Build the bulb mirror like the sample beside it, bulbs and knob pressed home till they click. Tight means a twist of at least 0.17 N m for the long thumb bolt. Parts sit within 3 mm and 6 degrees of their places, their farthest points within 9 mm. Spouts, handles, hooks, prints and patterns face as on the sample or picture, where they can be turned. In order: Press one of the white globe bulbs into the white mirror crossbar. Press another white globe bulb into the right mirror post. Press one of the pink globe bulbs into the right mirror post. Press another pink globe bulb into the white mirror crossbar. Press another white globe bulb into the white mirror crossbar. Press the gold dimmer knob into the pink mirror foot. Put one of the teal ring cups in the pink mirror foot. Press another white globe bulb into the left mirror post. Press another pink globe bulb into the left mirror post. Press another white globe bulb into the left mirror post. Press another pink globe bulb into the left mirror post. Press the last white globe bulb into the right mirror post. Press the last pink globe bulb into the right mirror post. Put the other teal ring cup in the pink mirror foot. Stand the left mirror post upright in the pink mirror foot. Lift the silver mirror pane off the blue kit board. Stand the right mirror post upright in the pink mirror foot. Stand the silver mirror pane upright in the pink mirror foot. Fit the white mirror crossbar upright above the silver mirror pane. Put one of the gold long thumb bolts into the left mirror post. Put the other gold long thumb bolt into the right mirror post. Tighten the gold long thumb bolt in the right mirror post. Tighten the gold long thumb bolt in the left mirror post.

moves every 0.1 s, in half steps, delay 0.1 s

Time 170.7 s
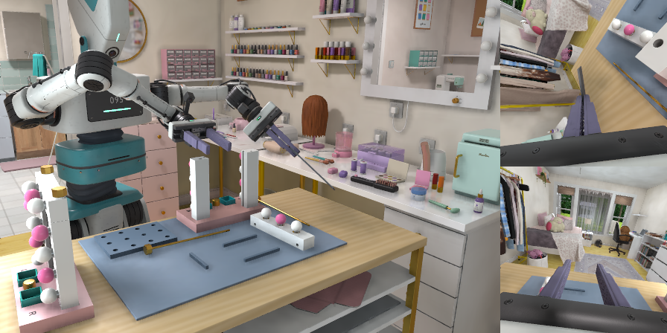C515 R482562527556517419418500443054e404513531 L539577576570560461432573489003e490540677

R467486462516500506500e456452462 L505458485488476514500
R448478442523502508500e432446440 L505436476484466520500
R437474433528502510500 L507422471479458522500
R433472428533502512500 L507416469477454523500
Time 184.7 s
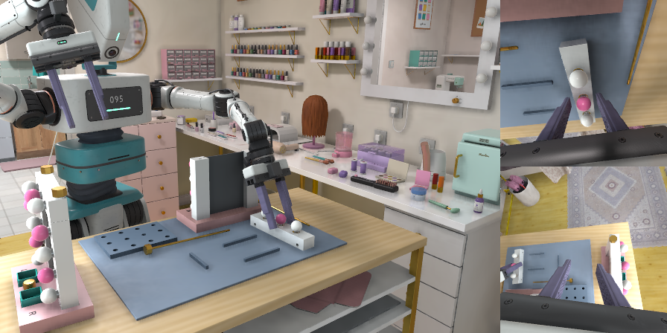C515 R422535467534590472411521459054e332508493 L525615523528589465578500563055e483544618

L501500502500500500460
L500500500500500500460
L500500500500500500460
L500500500500500500460
L500500500500500500490
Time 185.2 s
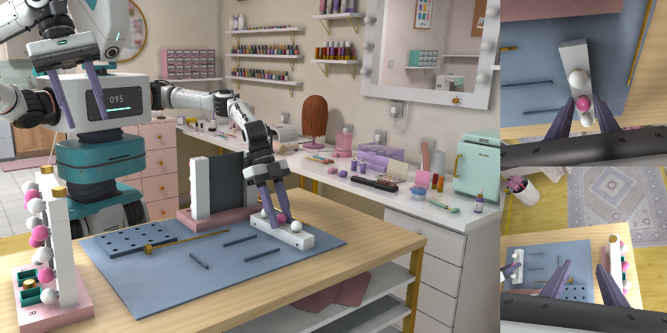C515 R422535467534590472411521459054e332508493 L525615523528589464578500563040e483544618

L500500500500500500490
L500500500500500500490
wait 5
L500472500
L498444501500502496500
R498500501 L495414504498510486500
L491398510497520473500
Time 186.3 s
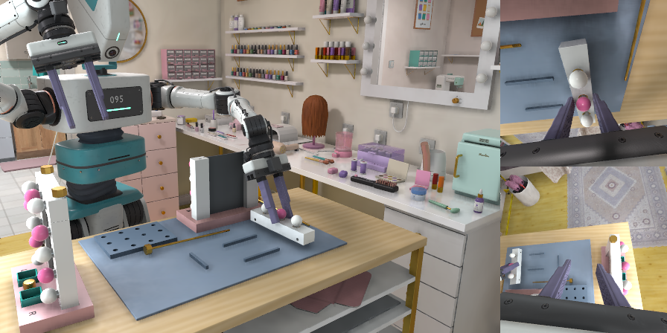C515 R422535467534590472411521459054e332508493 L525607523530588464579498561040e485538621

L489394511495528463500
L486398512495532457500
L482400514493534453500e511448567
L479400513495536452500
